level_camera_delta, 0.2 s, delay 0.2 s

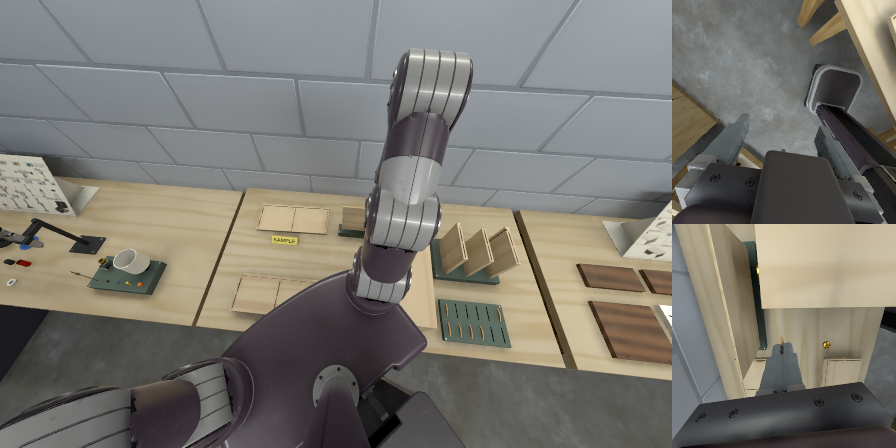R 137 648 384, 2 100 2, 4 2 -100, 2. L -474 654 -193, 0 100 0, 82 0 57, 94. Base. Head -34 60. Camera 1734, 0 87 50, 100 0 0

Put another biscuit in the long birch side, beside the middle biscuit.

R389514568510453498498 L500500500500500500500 B500500500
